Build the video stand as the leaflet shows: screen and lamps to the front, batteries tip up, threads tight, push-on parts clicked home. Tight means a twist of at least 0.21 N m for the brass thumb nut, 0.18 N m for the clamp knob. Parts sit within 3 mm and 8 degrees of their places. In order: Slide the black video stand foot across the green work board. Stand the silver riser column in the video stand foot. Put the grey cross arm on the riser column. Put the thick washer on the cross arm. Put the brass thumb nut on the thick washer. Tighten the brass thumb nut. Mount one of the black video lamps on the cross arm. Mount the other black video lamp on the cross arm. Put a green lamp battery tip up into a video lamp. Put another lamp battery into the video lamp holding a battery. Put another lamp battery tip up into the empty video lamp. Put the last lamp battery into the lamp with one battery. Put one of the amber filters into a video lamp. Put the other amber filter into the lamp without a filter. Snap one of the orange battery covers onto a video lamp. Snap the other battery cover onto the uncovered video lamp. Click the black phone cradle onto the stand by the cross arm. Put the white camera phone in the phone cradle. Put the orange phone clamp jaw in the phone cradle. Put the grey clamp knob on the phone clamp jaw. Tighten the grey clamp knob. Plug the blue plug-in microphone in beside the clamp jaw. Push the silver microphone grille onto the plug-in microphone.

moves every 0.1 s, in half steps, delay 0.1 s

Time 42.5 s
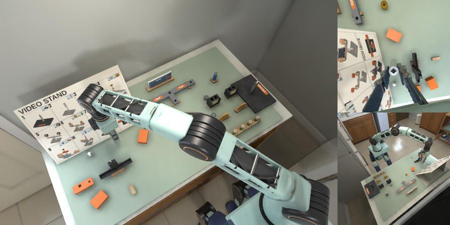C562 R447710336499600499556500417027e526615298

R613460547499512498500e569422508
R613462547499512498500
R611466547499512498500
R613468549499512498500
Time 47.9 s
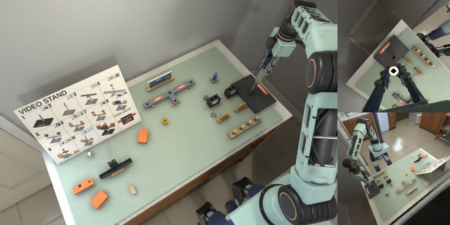C562 R603692403497600499499499400027e587595322

R500514500502500499500
R500512500
R500510500
R500506500
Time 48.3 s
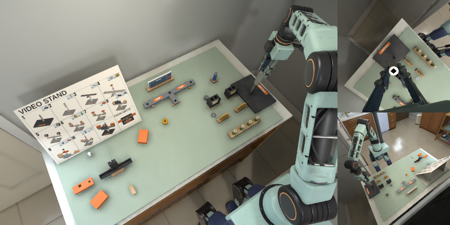C562 R603695403498600500499500400027e586595322

hold
hold
R497514499
R497530499
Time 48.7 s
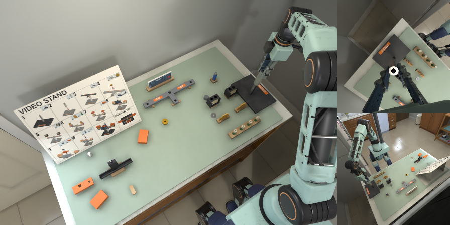C562 R603696403498600500499500400027e586596323

R498544501
R500550500
R499554498
R497554499
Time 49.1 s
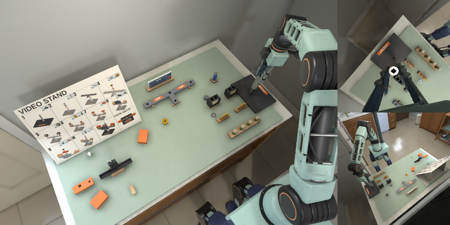C562 R603705403498600500499500400027e586598325

R497552499
R497548499
R497536499
R497524499
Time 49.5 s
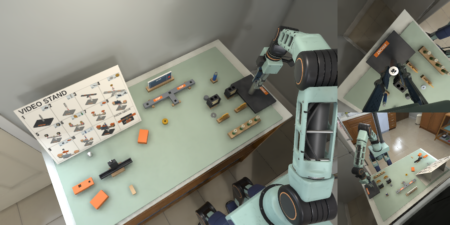C562 R602717402498600500499500400027e586602329

hold
R498502501501500502511
hold
R500502500500500500500
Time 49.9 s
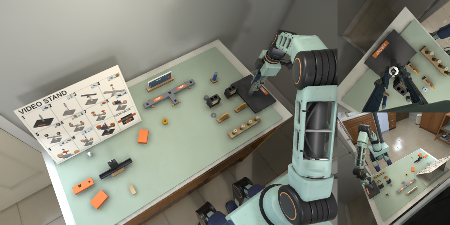C562 R602720402497600500499500400028e586603330

R502500499
hold
hold
R500484500
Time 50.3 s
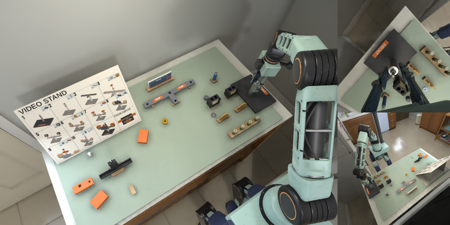C562 R602720402497600500499500400038e586603330

R498468501
R491454499500498500500
R476448497500496500500
R441454497500490500500
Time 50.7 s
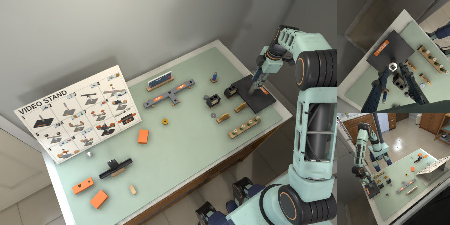C562 R601712402497600500500500400038e585601328

R408472495499486498511
R391488494499484498500
R387500493500482500521e465500490
R383508494500480500500e465506494
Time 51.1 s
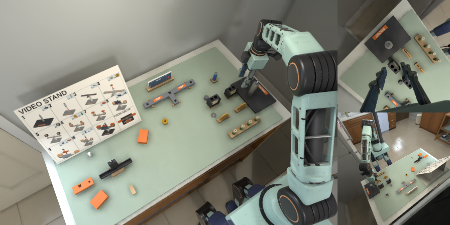C562 R577707401498600500513500401055e577598323

R385512494500482500519
R383516494500482500500
R385520494500482500518
R389522494500482500500
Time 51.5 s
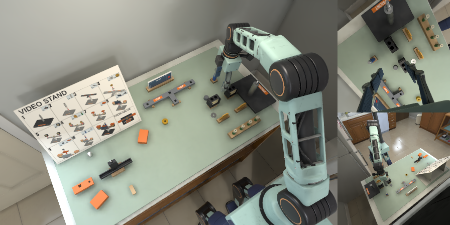C562 R555710400499600500525500403075e570600322

R384526492500482500518
R387530493500482500500
R387532493500482500513
R387538493502482499500
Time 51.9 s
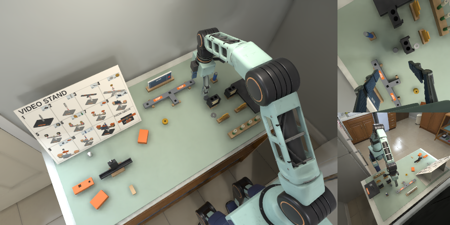C562 R530716398500600499538499408099e559606324

R396540495502484499500
R408542495501484502500
R425542496501488502500
R451538496501492502500
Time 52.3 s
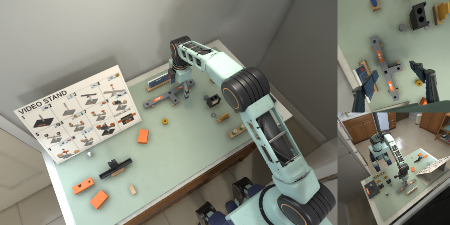C562 R508725397500600499550499413104e547618327

R474530498
R492518500
hold
hold
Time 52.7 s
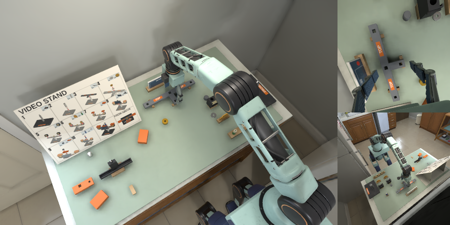C562 R503730396500600499552499414104e543624328

R501498502
hold
R500500500
hold
hold
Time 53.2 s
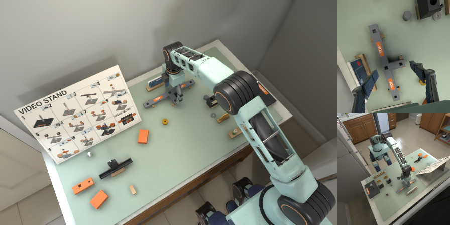C562 R503730397500600499552500414104e544624328

R500514500500498500500
R501530502
R499536503
R500532500
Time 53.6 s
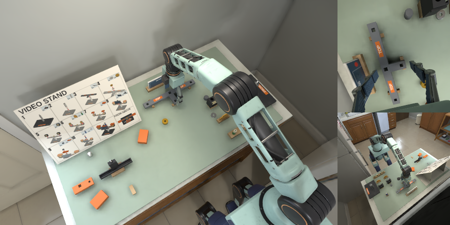C562 R503735397500600499552499415104e543627329

R500518500502500499500
R500506500
hold
hold
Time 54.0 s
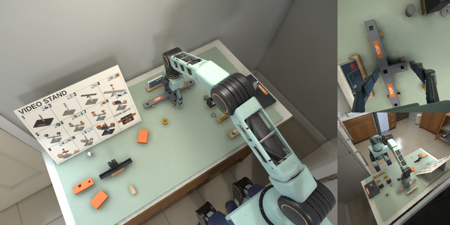C562 R503738397500600500552500415104e542628329

R500500500500500500460
R500500500500500500460
R500500500500500500460
R500500500500500500460
R500500500500500500460
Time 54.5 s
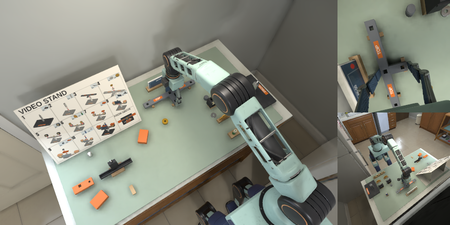C562 R503738397500600500552500415083e542628329

R500500500500500500490
R500500500500500500490
R500500500500500500490
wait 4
R504486499500498500500
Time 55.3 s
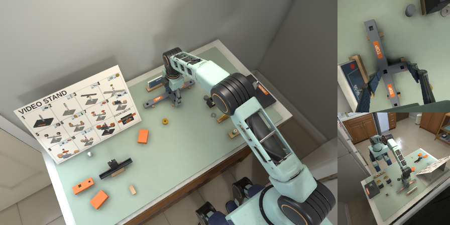C562 R503738397500600500552500415083e542628329

R511470501500496500500
R535454504500486500500
R561444506498474501500
R584442508498464501500
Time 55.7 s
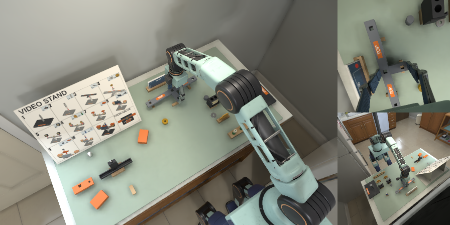C562 R508731397500600500559500419083e545623328

R601444509498460501500
R607450509500456500500
R608454511500456500500
R610458510497454499500
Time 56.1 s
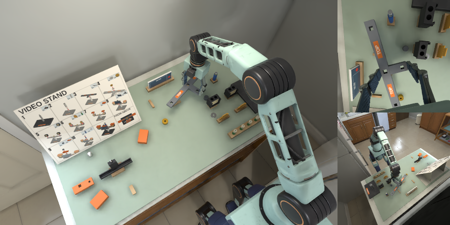C562 R530719399499600500581501442083e559610327

R610460510497454499500
R610464510500454500500
R612464509500454500500
R612466509498454501500
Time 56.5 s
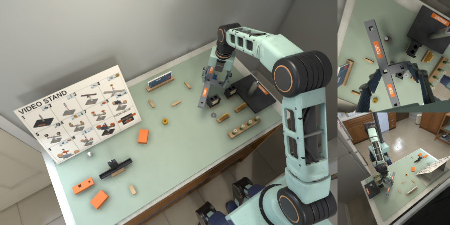C562 R557710402499600500598501478083e577600326

R614468511498454501500
R614472511500452500500
R616474510500452500500
R614478511500452500500
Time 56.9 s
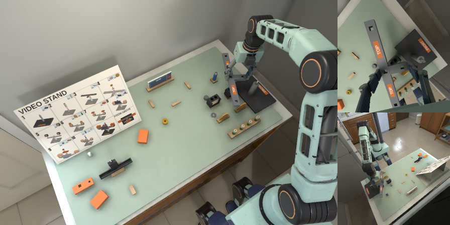C562 R582703404498600499599502515083e591598325

R614482511501452502500
R605494509501456502500
R588504506500464500500
R554518504500476500500
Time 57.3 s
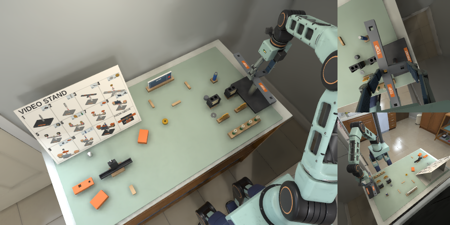C562 R605702406497600498589503546083e602599326

R524524503502490499500
R509516501501496497500
hold
R500498500500500500500
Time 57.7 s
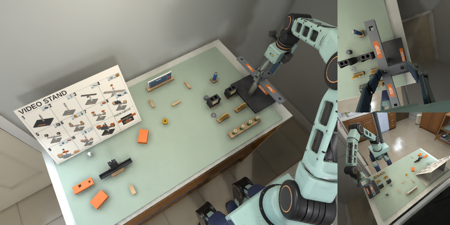C562 R609705406498600499586503551083e604600327

hold
hold
R500510500
R500522500
R500526500502498499500e508506506
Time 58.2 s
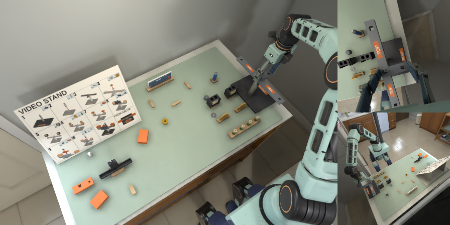C562 R609707406498600499586503551083e604600327

R500524500
R500518500
R500516500
R500516500
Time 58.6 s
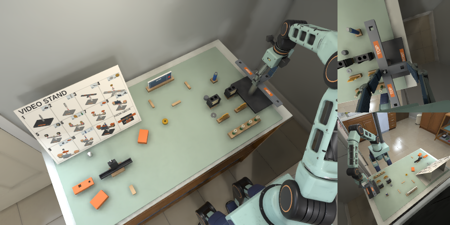C562 R609712406498600499586502552083e605602328

R500516500
R500510500
R500504500
hold
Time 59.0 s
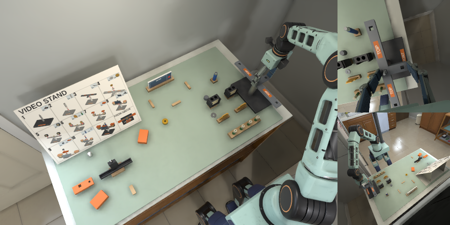C562 R609714406498600499586502552083e605603329

hold
R500504500500500500510
hold
hold
hold
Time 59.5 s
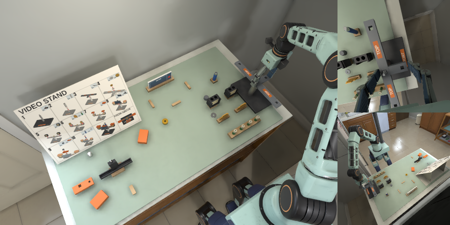C562 R609715406497600499586503552094e606603329

hold
hold
R500482500
R497464497
R483446478
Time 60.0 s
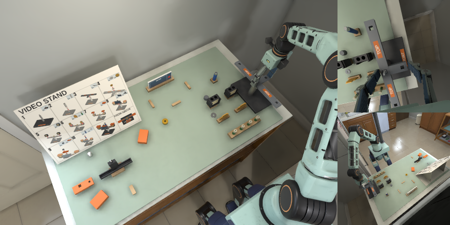C562 R609712406498600499586502552093e605601328

R466438456499500498490
R443460432
R422492417499500498477
R408522418
